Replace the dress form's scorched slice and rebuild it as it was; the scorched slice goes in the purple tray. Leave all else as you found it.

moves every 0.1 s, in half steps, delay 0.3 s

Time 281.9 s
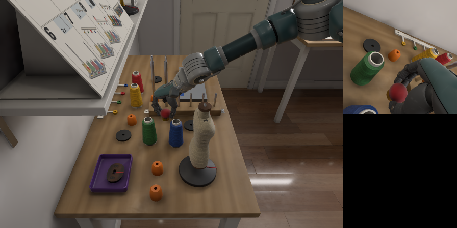C539 R495623404501600500414501551032t515524624i523570625m506571625r490542556l478541551e590539391

R530422456499514498500
R533422457499514498500
R532422455499514498500
R533424453500516500500
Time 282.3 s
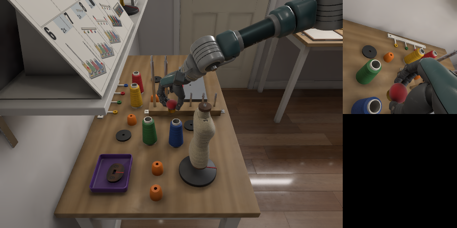C539 R501607396501600499420501560032t514524624i523570625m506571625r490542556l478541551e599534394

R533424453500516500500
R534426451500518500500t501509499i500497500r500501499
R536428450499518498500
R538432446499518498500e500480497
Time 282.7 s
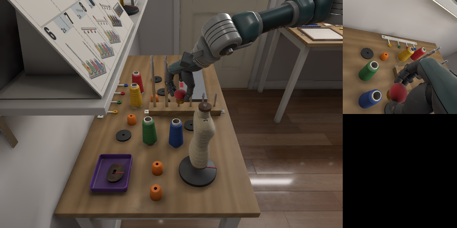C539 R508592387501600499427501568032t514524624i523570625m506571625r490542556l478541551e605531395

R540434442499518498500
R542438438499520498500
R545446436499522498500
R544458437500522500500
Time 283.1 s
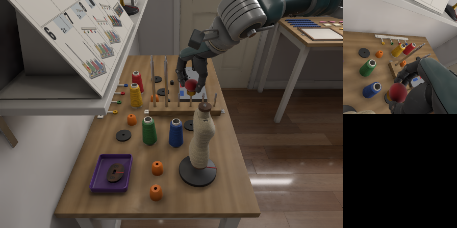C539 R515579379501600499435501576032t515524624i524571625m506571625r490543556l478541551e607529395

R542474441500520500500
R529502458499514498500
R515524477
R506524491
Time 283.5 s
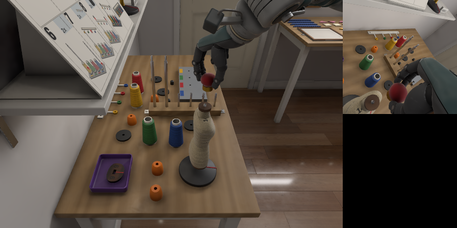C539 R525568365500600499448500585032t515524625i524571625m506571625r490543556l478541551e605525394

hold
hold
hold
R488498489
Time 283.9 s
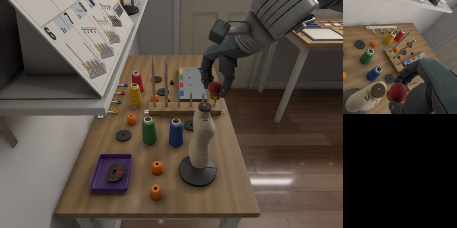C539 R528571362501600499452501588032t515524625i524571625m506571625r490543556l478541551e603525394

R477500485
R472504481
R477506485
R488504489
hold
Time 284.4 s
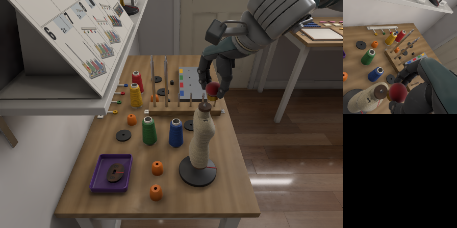C539 R525571360501600499452502588032t515524625i524571625m506571625r490543556l478541551e600524393

hold
hold
hold
hold
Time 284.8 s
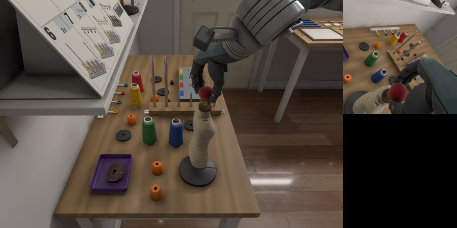C539 R522572358501600499452502588032t515524625i524571625m506571625r490543556l478541551e596523392

R500502497t502508498i500496499
R500504497
R502504499
R502504499
R503504498
R502504496
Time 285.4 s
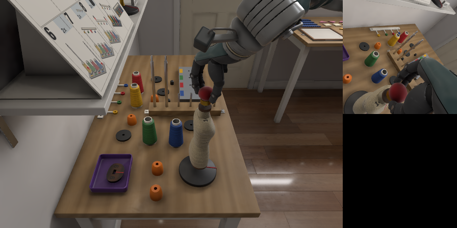C539 R522573358501600499452502588031t516524624i524570625m506571625r490543556l478541551e596523392

hold
R502502496
R502498496
Rt499508498
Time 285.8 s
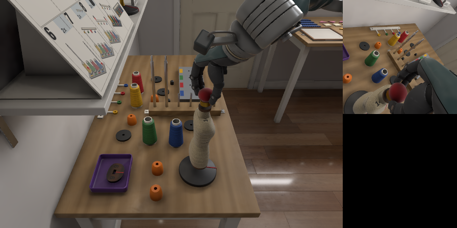C539 R522574359501600499452502588031t516524624i524570625m506571625r490543556l478541551e596523392

hold
R502494496
hold
hold
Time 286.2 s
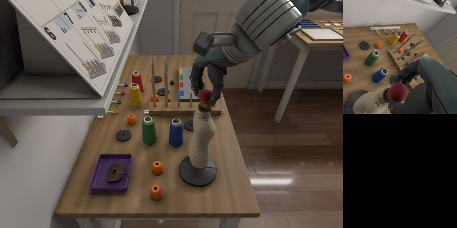C539 R522574359501600499452502588032t516524624i524571625m506571625r490543556l478541551e596523392

hold
hold
hold
hold
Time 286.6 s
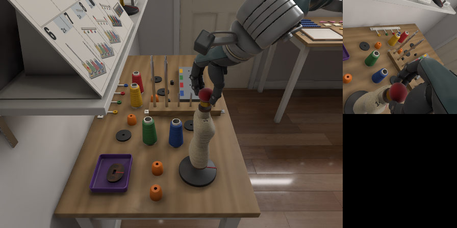C539 R522573358501600499452501588031t515524624i524571625m506571625r490543556l478541551e596523392

R502498499
R502496499
R502494496
hold
R502496496
R500496497
hold
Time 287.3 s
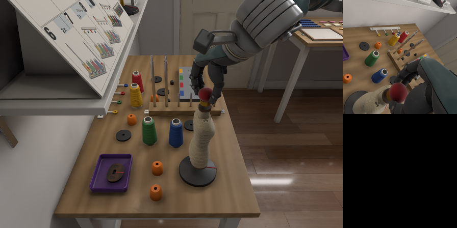C539 R522573359501600499452502588031t515524624i524570625m506571625r490543556l478541551e596523392

hold
R503498498
R504500499
hold
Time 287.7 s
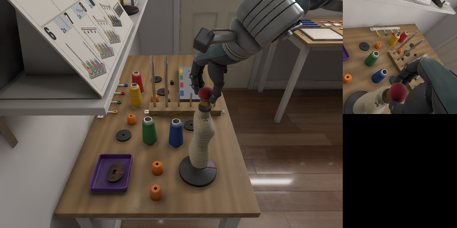C539 R522573358501600499452502588031t515524624i524570625m506571625r490543556l478541551e596523392

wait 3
R502500499t501508499i499496499
R502502499
hold
R502502496
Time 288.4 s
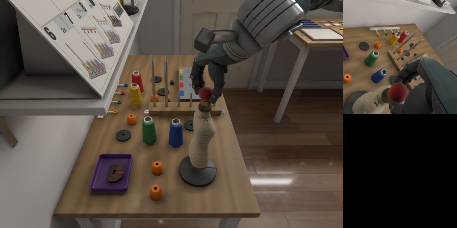C539 R522573359501600499452502588031t515524624i524570625m506571625r490543556l478541551e596523392

R502502496
R502502496
R503502498
R503502498
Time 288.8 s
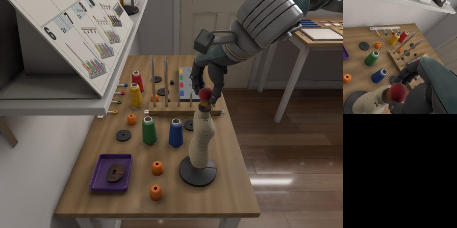C539 R522574359501600499452502588031t515524624i524570625m506571625r490543556l478541551e596523392

R503498498
hold
hold
hold
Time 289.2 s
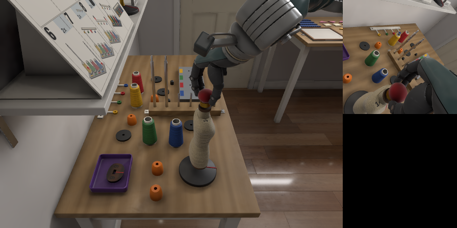C539 R522574359501600499452502588031t516524624i524571625m506571625r490543556l478541551e596524392

hold
hold
R500498497
hold
hold
hold
R500496497
hold
R500494497t499508498
R502498496
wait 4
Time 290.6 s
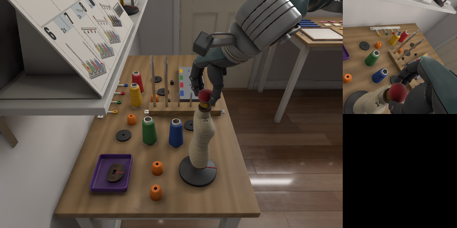C539 R522574359501600499452502588031t515524624i524570625m506571625r490543556l478541551e596524392

hold
R500500497500520500500
R500500497500540500500
R500500497500556500500
R500500497500564500500e453480482
R500500497500568500500e454462476
R502500499500568500500e456448470
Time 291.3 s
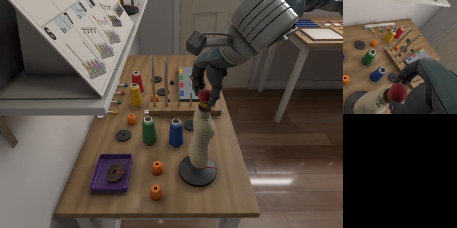C539 R522574359501600498464502593031t514524624i524570625m506571625r490543556l478541551e592523391

R503500498500568500500e461444466
R502500499501568502500e466454470
R502500499501562502500
R502500499500550500500
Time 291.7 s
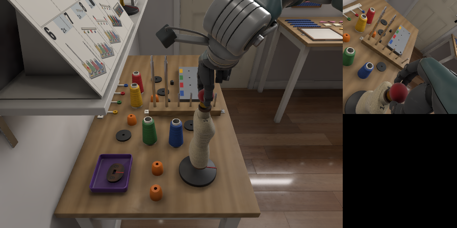C539 R521574358500600498509502600031t514524624i524570625m506571625r490543556l478541551e582516386

R503500498500528500500t502508499
R503500498500510500500
hold
hold
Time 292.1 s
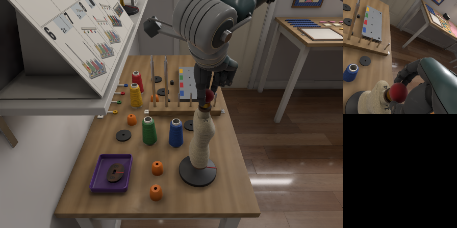C539 R521574358499600499549502587031t514524624i524570625m506571625r490543556l478541551e576510381

hold
R500500497500518500500
R500500497500540500500e486498490
R500500497500556500500e480484482
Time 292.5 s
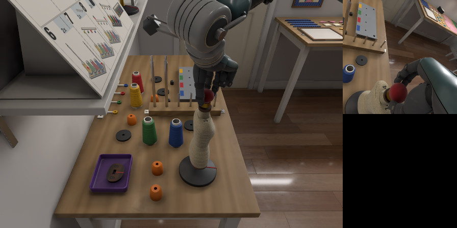C539 R521574358499600498553502585031t515524624i524570625m506570625r490543556l478541551e575510381

R500498497500564500500
R500498497501568502500
R502500499501568502500e489508495
R500498497501568502500
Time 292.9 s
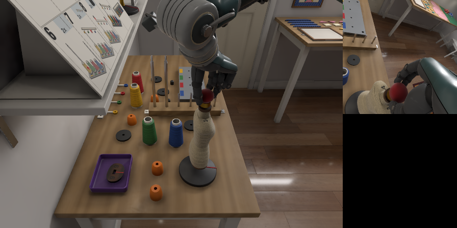C539 R521575358499600499571502570031t515524624i524570625m506570625r490543556l478541551e573509379

R500498497500568500500
R502500499498568501500
R502500499498566501500e507506507
R500500497501560502500
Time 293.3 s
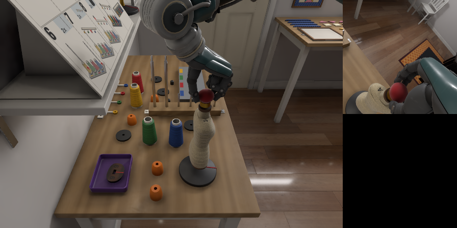C539 R521574358498600500596502529031t515524624i524570625m506571625r490543556l478541551e571509378

R500500497501548502500
R500500497500528500500e508518511
hold
R500500497500502500500
